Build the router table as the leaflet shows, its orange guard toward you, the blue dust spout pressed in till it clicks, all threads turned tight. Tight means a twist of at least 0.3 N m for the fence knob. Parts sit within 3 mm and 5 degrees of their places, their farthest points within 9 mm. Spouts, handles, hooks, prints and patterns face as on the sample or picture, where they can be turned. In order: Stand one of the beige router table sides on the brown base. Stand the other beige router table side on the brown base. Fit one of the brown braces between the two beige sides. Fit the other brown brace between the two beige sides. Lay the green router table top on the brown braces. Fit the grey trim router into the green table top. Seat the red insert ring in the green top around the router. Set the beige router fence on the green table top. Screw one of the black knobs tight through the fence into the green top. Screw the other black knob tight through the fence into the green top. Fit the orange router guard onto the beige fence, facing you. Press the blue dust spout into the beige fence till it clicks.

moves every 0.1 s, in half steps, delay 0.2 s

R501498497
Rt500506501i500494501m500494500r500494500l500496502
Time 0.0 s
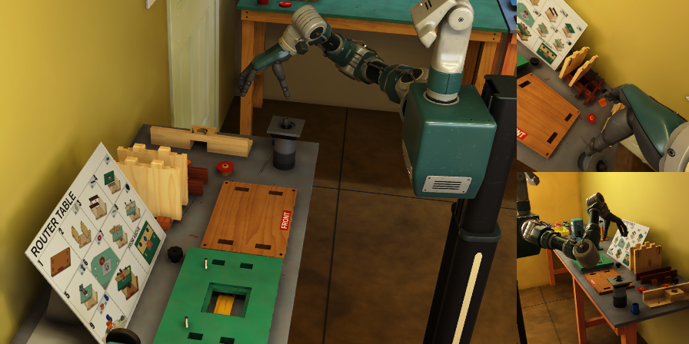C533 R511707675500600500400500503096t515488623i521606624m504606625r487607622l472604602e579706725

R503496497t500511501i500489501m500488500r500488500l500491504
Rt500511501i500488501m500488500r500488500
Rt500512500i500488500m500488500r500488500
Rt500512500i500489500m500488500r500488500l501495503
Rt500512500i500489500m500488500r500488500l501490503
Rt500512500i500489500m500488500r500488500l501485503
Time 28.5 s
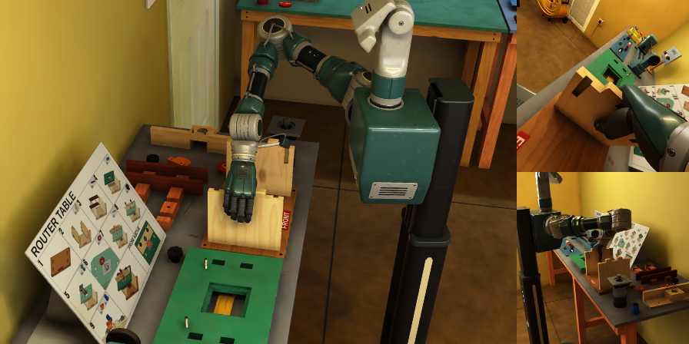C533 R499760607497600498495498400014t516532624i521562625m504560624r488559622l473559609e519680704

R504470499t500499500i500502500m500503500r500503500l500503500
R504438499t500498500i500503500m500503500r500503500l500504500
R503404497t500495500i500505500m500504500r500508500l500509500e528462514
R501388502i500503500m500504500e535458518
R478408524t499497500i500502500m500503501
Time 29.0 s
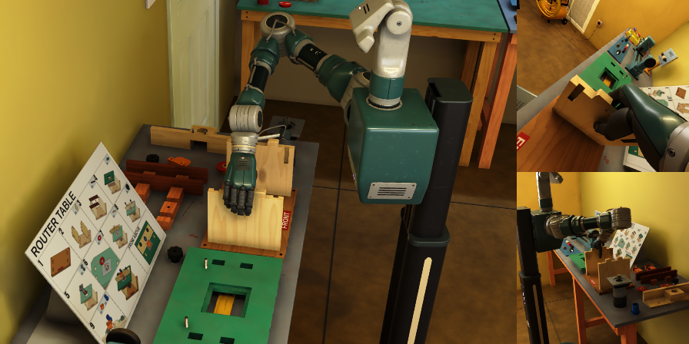C533 R499749607497600498494498400022t516528624i521566625m504564625r488563622l472565609e522676706

R453444551l500502500
R429488573
R418516585
R415534588502502499500e517526515
R415538588502506499500
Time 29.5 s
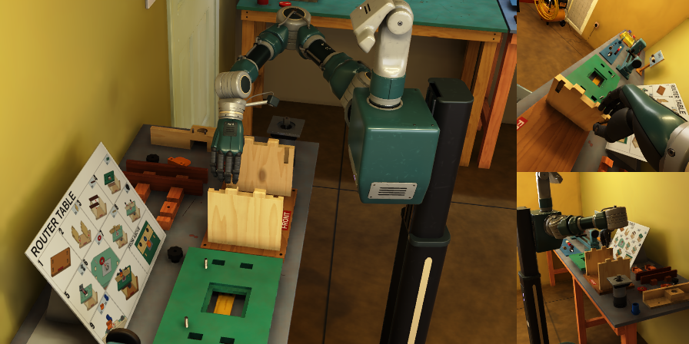C533 R486737621497600497494497400027t515526624i521568625m504567626r488568622l472570609e531678712

R416542585504508501500
R416544585504508499500
R416546585504508499500
R418548585504510499500e477516488
R420550584504508501500
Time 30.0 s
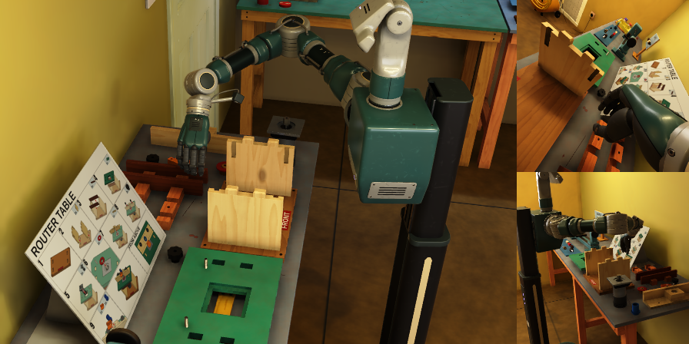C533 R464748644499600499488499401027t515525625i521568625m504567626r488568622l472570609e530684713

R419552582504506501500
R424556579
R430556570
R448550554501502502500
R467540534
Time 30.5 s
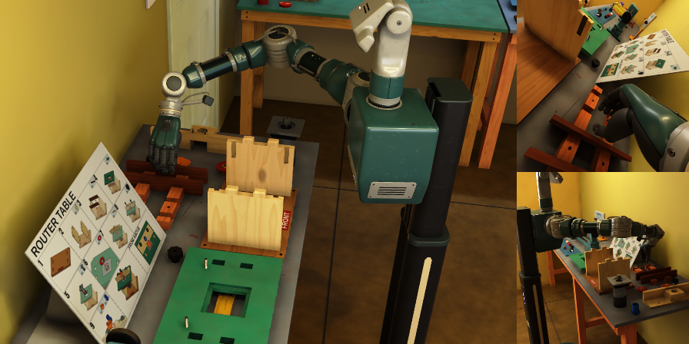C533 R443763667500600501484501401027t515525625i521568625m504567626r488568622l472570609e521691707

R486522515
R497508503
hold
hold
R503520501t500502500m500499500r500498500l500498500e494506494
R503540503t501508498i500498499m500498499e488514489
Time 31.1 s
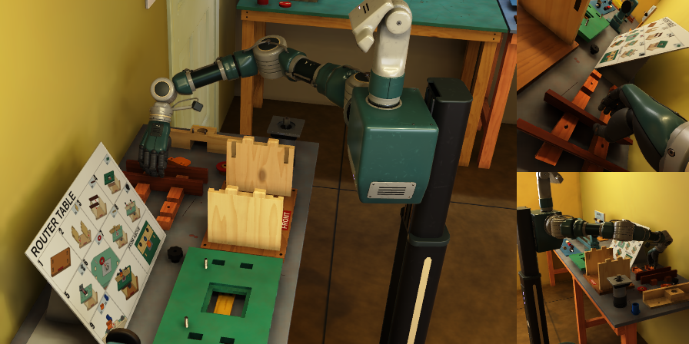C533 R440768671499600501483501401027t515525625i521568625m504567626r488568622l472570609e517695704

R503550501t500502500i500499500m500498500
R501542497t500504499i500499500
R501526497500500500500t500508498i500496499m500498499
R501508497t500499501i500500501m500500499
Rt500499500i500501500m500499499
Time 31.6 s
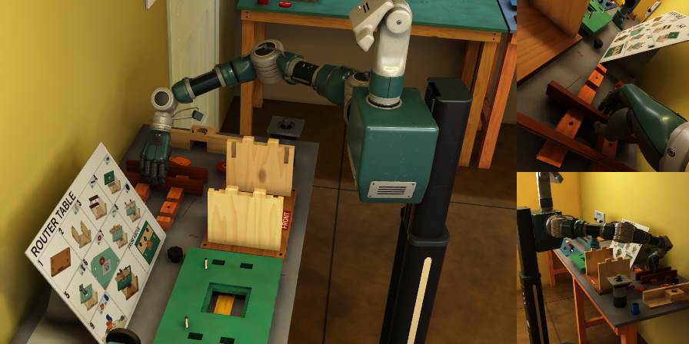C533 R439777671499600501483501401020t515530624i521566625m504565625r488566622l472568609e515699702

R503498497t500494501i500501501m500501501
hold
hold
Rt500503501i500496500m500495500r500495500l500495500
Ri500495500
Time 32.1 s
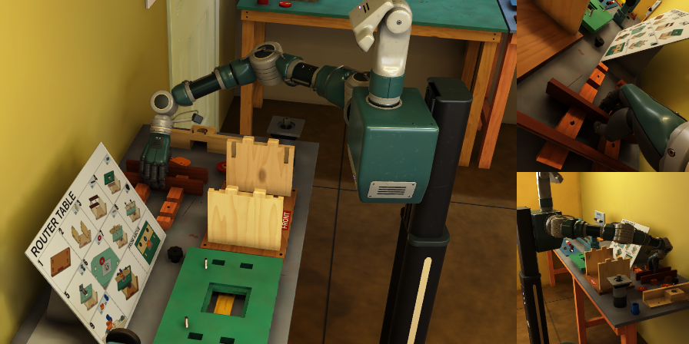C533 R439778671499600501483501401022t515529624i521566625m504565625r488566622l472568609e515699702

Rt500504500i500495500m500495500r500495500l500495500
Rt500505500i500495500m500495500r500495500l500495500
Rt500505500i500494500m500495500r500495500l500495500
Rt500505500i500494500m500499500r500495500l500495500
Rt500503499i500497499m500498499r500499499l500494500
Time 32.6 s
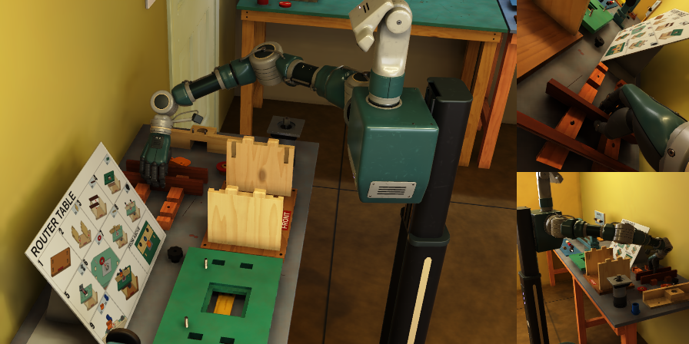C533 R439778671499600501483501401011t515534625i521559626m504559626r488559622l472561609e515699702

Rt501511496i500495497m500497498r500498499
Rt501518493i500492496m500495497r500497499l501498500
Rt502520492i500491496r500498499
R504482499i499490497m501495498r500498499l501498500
R504456499t501518493r500497499l500498500
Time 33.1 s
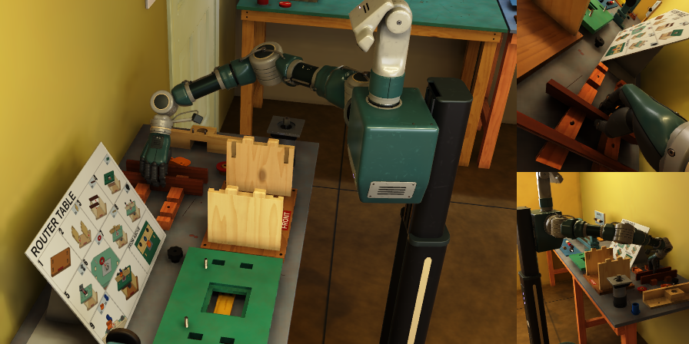C533 R439778671499600501484501401008t515535624i521557625m504558625r487558622l472556609e515699702

R505420496500492500500r500498499
R510392493500476500500l501497499e499454503
R517378488500456500500e489452491
R527384481500440500500e482456483
R538396475499430498500e478464478
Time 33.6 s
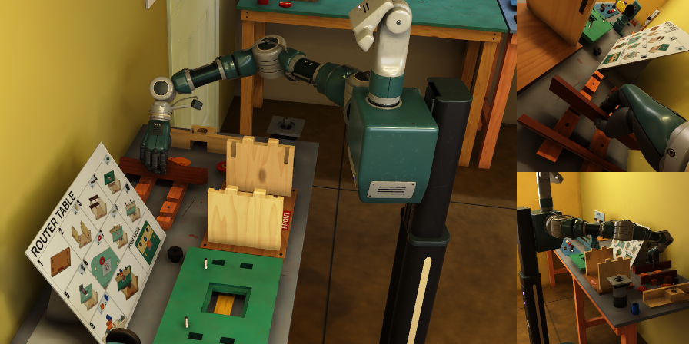C533 R441761671499600501494501400007t516536624i520558626m505557625r487557621l472554609e516690703

R549404468499428498500e483464480
R559412462499426498500e489466485
R570422457502426499500t500517494i500488495e495468491
R578432454502426499500e498472494
R583442451499428498500e501474496
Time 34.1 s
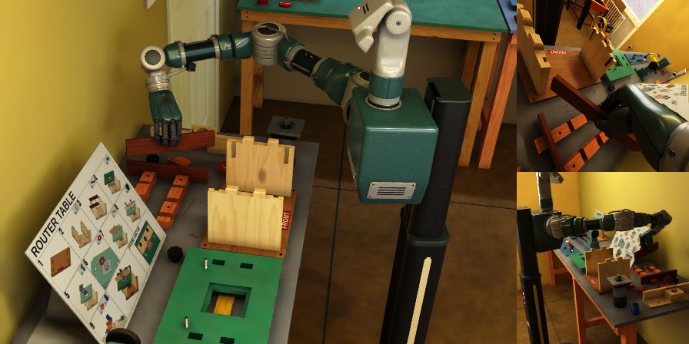C533 R452736664499600500552501415007t516536624i520558626m505557625r487556621l472554609e514680700

R586454447499428498500e501478496
R591466444499426498500e498482494
R594486441499428498500e496488493
R594510441499434498500e494498494
R577532452501450497500i499489496l499500500e492508494
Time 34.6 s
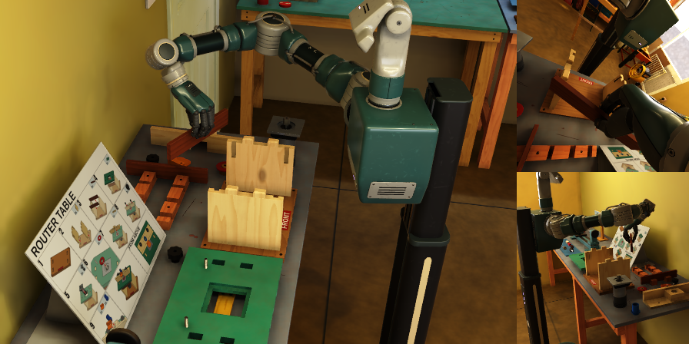C533 R475724649499600500595501468007t516536624i521558625m505557625r487556621l472554609e515674700

R549546470499470498500e492514496
R522542485499488498500e493518498
hold
R505504496
Rt499517494l501499500
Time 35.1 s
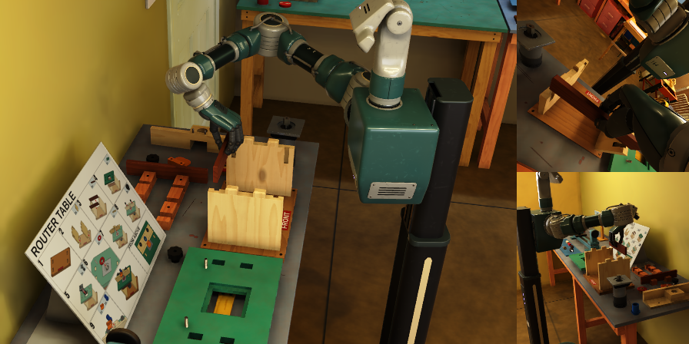C533 R485733643499600500600501493007t516536624i521558625m505557625r487556621l471554609e514677699

hold
hold
R501506496504498499500
R502514493508498498500
R502514493
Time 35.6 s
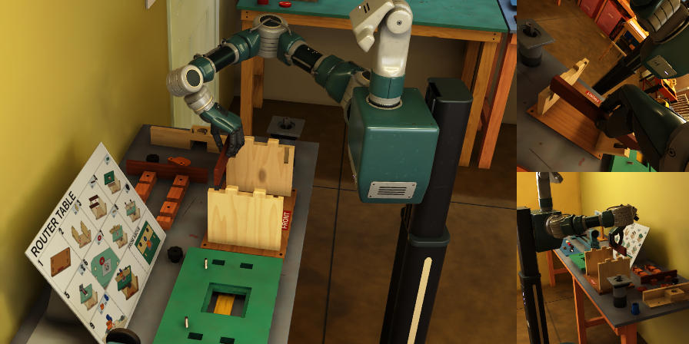C533 R486733643500600500600500493007t516536624i521558625m505557625r487556621l472554610e513677699

R501510496504500501500
R502506499503504501500
R501506497
R503504495500498500500
R503504495500492500500
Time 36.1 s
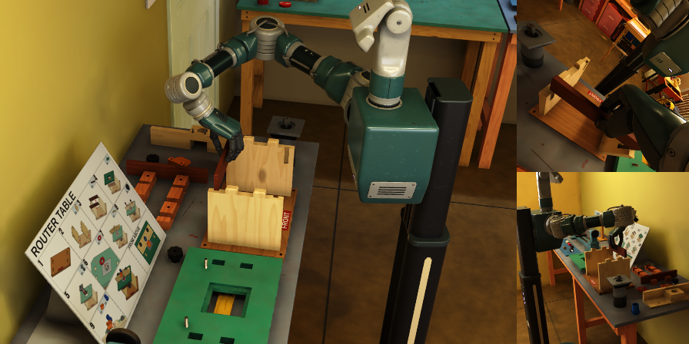C533 R486736642501600504600500492007t516536624i521558625m505557625r487556621l472554610e512678698

R503506495
R503510497498502501500
R505512496498506501500
R506512498498506501500t498517493m499497499
R501510496498500501500
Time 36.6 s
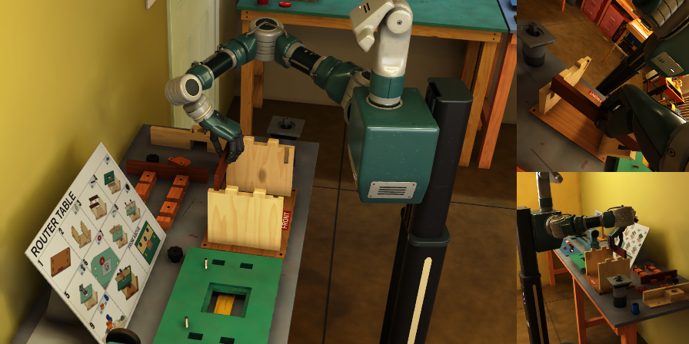C533 R486737642500600503600500493007t516536624i521558625m505557625r487556621l472554609e512679698

R498512494497494499500
R499512496497496499500
R501512497498500501500
R503510497
R504506499500502500500
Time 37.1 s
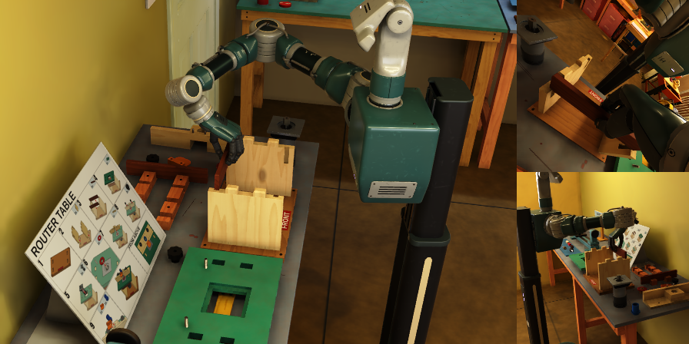C533 R486738642500600501600500494007t516536623i521558626m503558625r487556621l472554610e512680698

hold
hold
R504516499t500521492i500485494m501495498r501498499l501499499
R503528497500498500500t500523491e497508499
R504540499t501523491e494512495
